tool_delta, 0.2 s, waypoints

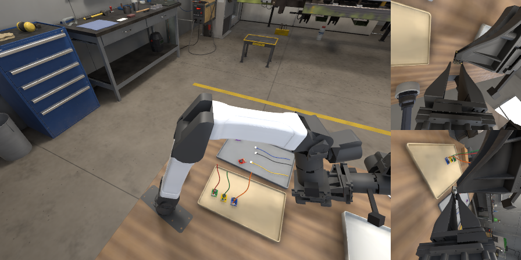R 358 516 265, -85 42 31, -34 -90 29, 7. L 338 500 255, 33 89 -30, 86 -42 -31, 22. Camera 649, 0 70 72, 100 0 0

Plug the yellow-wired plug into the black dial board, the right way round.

R504500505502502517493 L522481483502506479500
